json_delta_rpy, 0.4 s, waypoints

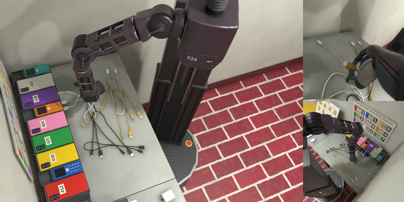R 26 -431 63, -20 -37 -91, -87 50 -1, 6, tips 15 26 90, 16 51 91, 5 38 53, -8 36 47, -18 35 43. Base. Camera 910 -199 1450, -54 4 -84, -12 98 12

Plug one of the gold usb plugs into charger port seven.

{"arm": {"position": {"x": 55.3, "y": -30.7, "z": -1.3}, "rotation": {"roll": -0.2, "pitch": 0.4, "yaw": 28.7}, "grip": 0.00, "thumb": {"thumb_x": 0.7, "thumb_y": 4.2, "thumb_z": -1.0}, "index": {"index_x": 0.6, "index_y": -3.9, "index_z": -2.0}, "middle": {"middle_x": 0.0, "middle_y": 0.0, "middle_z": 0.1}, "ring": {"ring_x": -0.3, "ring_y": -0.3, "ring_z": 0.3}, "little": {"little_x": 0.3, "little_y": 0.0, "little_z": 0.0}}, "base": {"forward": -0.1, "left": 0.0, "turn_left": 0.0}}
